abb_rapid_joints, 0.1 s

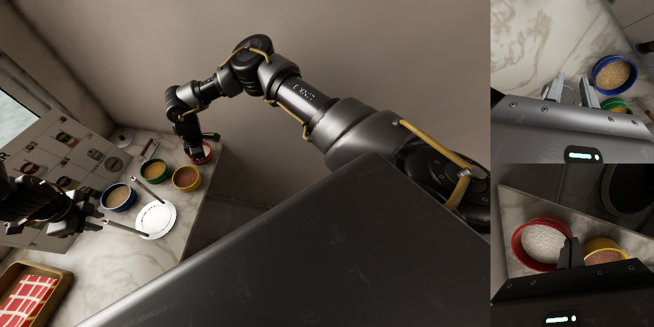R joints 91 4 -116 78 -64 6 85, 549 -66 59, 0 1 -100, -98 17 0, 2. L joints 102 43 -121 118 -66 -3 60, 450 309 113, 0 0 -100, 98 -20 0, 30. Torso joints 851. Base. Camera 112 -34 648, 47 -27 -84, -50 -87 0
T_ROB_R: MoveAbsJ [90.6,4.0,-116.0,78.3,-64.3,5.8,85.4], vmax, fine, tool0;
T_ROB_R: g_MoveTo 2.0;
T_ROB_L: MoveAbsJ [102.1,43.5,-121.4,117.8,-65.7,-2.8,60.1], vmax, fine, tool0;
T_ROB_L: g_MoveTo 30.2;
Set_torso [850.7];
Set_base [0.0,0.0,0.0];

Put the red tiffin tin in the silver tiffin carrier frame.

T_ROB_R: MoveAbsJ [95.1,5.6,-113.9,86.4,-66.7,6.5,84.8], vmax, fine, tool0;
T_ROB_R: g_MoveTo 0.1;
T_ROB_L: MoveAbsJ [102.1,43.5,-121.5,118.0,-65.7,-2.9,60.2], vmax, fine, tool0;
